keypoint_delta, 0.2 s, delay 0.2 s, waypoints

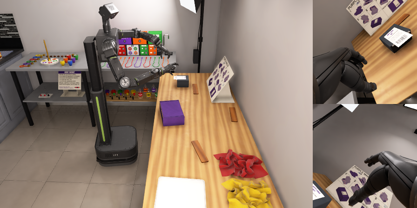R 138 829 2001, 77 52 37, 47 -85 22, 81, tips 12 -10 103, 20 89 104, 5 89 105, -8 34 56, -18 33 50. L 61 820 2293, 0 100 0, -100 0 10, 50, tips 13 -8 105, 18 -71 105, 4 -71 105, -10 -71 102, -23 -73 92. Base. Camera 1037, -2 51 86, 100 3 0

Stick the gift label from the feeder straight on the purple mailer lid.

R500515500500500501500500501t500500500i500500500m500499500r500500500l500500500 L500514500495500501504500500t500500500i499499500l500500500 B500501500
